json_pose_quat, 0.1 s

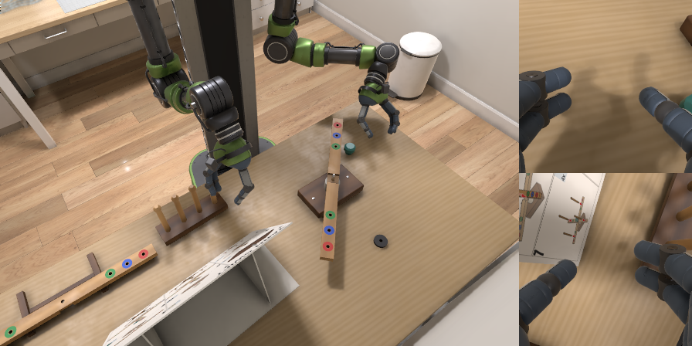R 551 -153 164, 27 -30 -92, -76 -65 -1, 47, tips 0 -33 145, 12 31 146, -12 32 146. L 425 376 62, 82 -9 -57, -10 -99 0, 55, tips 0 37 145, 12 -36 146, -12 -36 146. Base. Camera 1039 -211 874, -58 17 -80, 33 94 -4
{"right": {"position": [0.551, -0.153, 0.164], "rotation": [0.083, 0.889, -0.409, 0.187], "gripper": 0.047, "thumb": [0.000, -0.033, 0.145], "index": [0.012, 0.031, 0.146], "middle": [-0.012, 0.032, 0.146]}, "left": {"position": [0.425, 0.376, 0.062], "rotation": [0.025, 0.885, -0.046, 0.462], "gripper": 0.055, "thumb": [0.000, 0.037, 0.145], "index": [0.012, -0.036, 0.146], "middle": [-0.012, -0.036, 0.146]}, "base": [0.000, 0.000, 0.000]}

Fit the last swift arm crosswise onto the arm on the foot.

{"right": {"position": [0.561, -0.220, 0.169], "rotation": [0.095, 0.872, -0.441, 0.192], "thumb": [0.000, -0.033, 0.146]}, "left": {"position": [0.425, 0.376, 0.061], "rotation": [0.024, 0.885, -0.046, 0.462], "index": [0.012, -0.035, 0.147], "middle": [-0.012, -0.035, 0.147]}}
